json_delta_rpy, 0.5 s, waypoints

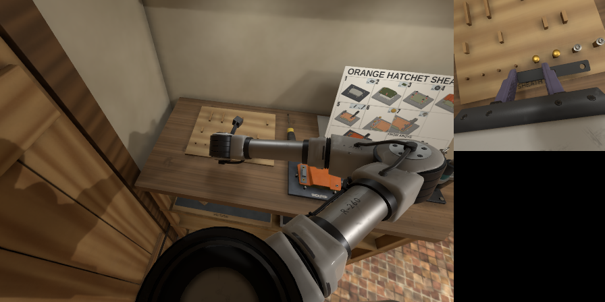R 706 -63 50, 59 -18 -79, -30 -95 0, 44. Base. Camera 244 -6 639, 61 -5 -79, -9 -100 0

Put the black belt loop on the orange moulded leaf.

{"arm": {"position": {"x": -25.2, "y": -118.4, "z": 31.2}, "rotation": {"roll": 0.3, "pitch": 0.0, "yaw": -31.2}, "grip": 0.31}, "base": {"forward": -0.3, "left": -0.4, "turn_left": 0.0}}
